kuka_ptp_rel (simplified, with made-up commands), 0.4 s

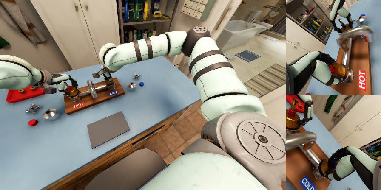R joints 100 55 -87 107 82 -77 101, 559 -94 92, 0 0 -100, 100 9 0, 35, tips 12 15 104, 20 63 105, 5 63 105. L joints 104 58 -94 102 93 -48 47, 559 86 90, -1 2 -100, -77 64 2, 35, tips 13 -15 104, 20 -63 105, 5 -63 105. Torso joints 211. Base. Camera 150 -41 465, 49 -36 -79, -49 -87 8

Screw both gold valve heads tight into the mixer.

R: PTP_REL {A1 10.60, A2 -13.92, A3 -10.84, A4 -11.96, A5 24.55, A6 -25.89, A7 50.54}
R: GRIP(19.9)
L: PTP_REL {A1 -13.21, A2 -7.15, A3 19.56, A4 -20.51, A5 41.62, A6 -23.94, A7 -68.49}
L: GRIP(20.4)
